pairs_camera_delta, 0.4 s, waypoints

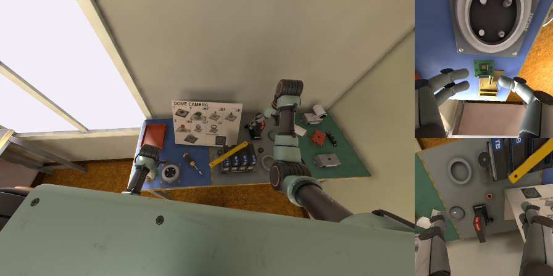R 300 -58 711, 0 52 85, -99 -10 6, 126, tips 0 -75 146, 12 74 147, -12 74 147. L -306 191 808, -22 53 82, 8 85 -53, 47, tips 0 33 131, 12 -31 131, -12 -31 131. Base. Camera 839, 0 -52 -86

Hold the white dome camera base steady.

R: position x=+0 y=+0 z=+0 | L: position x=-4 y=+10 z=+13 rotation rx=+0.9 ry=-5.7 rz=-0.8 grip=-1 thumb thumb_x=+0 thumb_y=+0 thumb_z=-1 index index_x=+0 index_y=+1 index_z=+0 middle middle_x=+0 middle_y=+1 middle_z=+0
